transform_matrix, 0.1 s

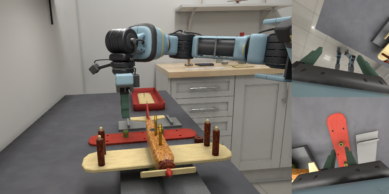R 533 -394 89, 0 0 -100, -22 -98 0, 30. L 445 169 203, 0 0 -100, 0 -100 0, 110. Base. Camera 713 254 288, -35 -91 -22, -93 36 -3
right matrix: 0.975 -0.222 0.004 0.533 -0.222 -0.975 -0.003 -0.394 0.005 0.002 -1.000 0.089; gripper: 0.030
left matrix: 1.000 0.001 0.001 0.445 0.001 -1.000 -0.001 0.169 0.001 0.001 -1.000 0.203; gripper: 0.110
base: 0.000 0.000 0.000

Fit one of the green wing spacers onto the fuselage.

right matrix: 0.970 -0.242 0.005 0.533 -0.242 -0.970 0.000 -0.396 0.005 -0.001 -1.000 0.061
left matrix: 1.000 0.001 0.001 0.445 0.001 -1.000 -0.001 0.169 0.001 0.001 -1.000 0.202
